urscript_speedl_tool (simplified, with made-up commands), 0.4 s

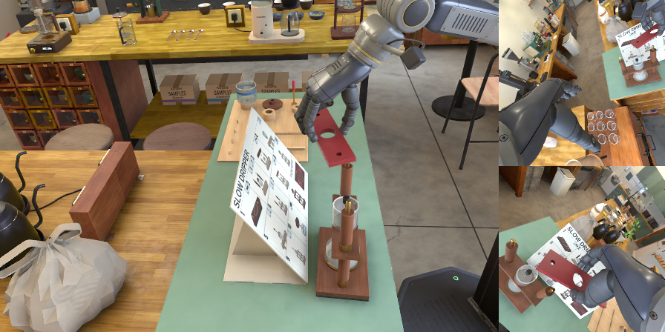R 109 414 649, -3 100 5, -99 -2 -17, 41, tips 15 19 125, 23 76 125, 6 76 126, -10 43 56, -22 42 51. L 383 265 394, 0 100 0, 97 0 24, 96, tips 15 12 123, 21 -106 124, 4 -106 125, -13 -107 122, -28 -104 102. Base. Camera 1613, -5 60 80, 100 8 0

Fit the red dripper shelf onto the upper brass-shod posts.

right: speedl(in_tool([0.159, -0.022, 0.003, -0.09, 0.05, 0.61]), a=5)
right: rq_move(185)
right: set_thumb([0.000, 0.000, 0.000])
right: set_index([0.000, 0.000, 0.000])
right: set_middle([0.000, 0.000, 0.000])
right: set_ring([0.000, 0.000, 0.000])
right: set_little([0.000, 0.000, 0.000])
left: speedl(in_tool([0.000, 0.000, 0.000, 0.00, 0.00, 0.00]), a=5)
left: rq_move(0)
left: set_thumb([0.000, 0.000, 0.000])
left: set_index([0.000, 0.000, 0.000])
left: set_middle([0.000, 0.000, 0.000])
left: set_ring([0.000, 0.000, 0.000])
left: set_little([0.000, 0.000, 0.000])
set_base([0.000, 0.000, 0.000])
